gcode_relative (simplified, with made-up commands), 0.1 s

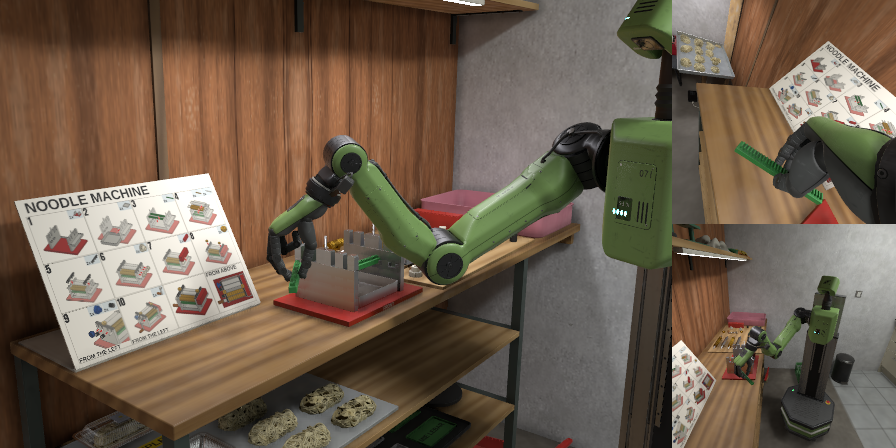R 632 -281 130, -6 5 -100, 90 -44 -8, 9, tips 15 35 124, 23 59 126, 6 59 125, -10 42 56. Base. Camera 1058 763 469, -43 -88 -22, -90 44 0

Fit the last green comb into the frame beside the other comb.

G91 G1 X-0.9 Y0.2 Z2.1 A0.0 B0.0 C0.0 S0.0
